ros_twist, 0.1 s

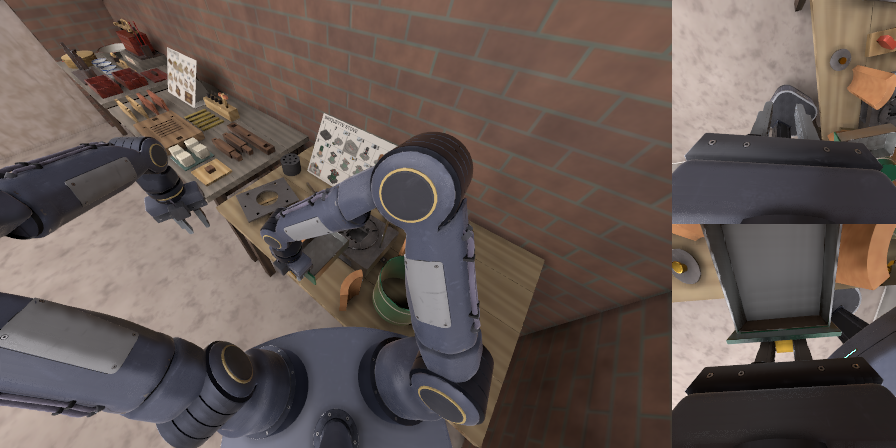R 329 94 981, -1 0 -100, -69 -72 0, 22. L 426 346 1105, 0 0 -100, 46 -89 0, 32. Base. Camera 45 -4 1592, 60 -4 -80, -6 -100 0

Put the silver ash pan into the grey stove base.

right_twist: {linear: {x: -0.006, y: 0.000, z: -0.264}, angular: {x: 0.00, y: 0.00, z: 0.00}}
right_gripper: {position: 0.000}
left_twist: {linear: {x: 0.000, y: 0.000, z: 0.000}, angular: {x: 0.00, y: 0.00, z: 0.00}}
left_gripper: {position: 0.032}
cmd_vel: {linear: {x: 0.000, y: 0.000}, angular: {z: 0.00}}
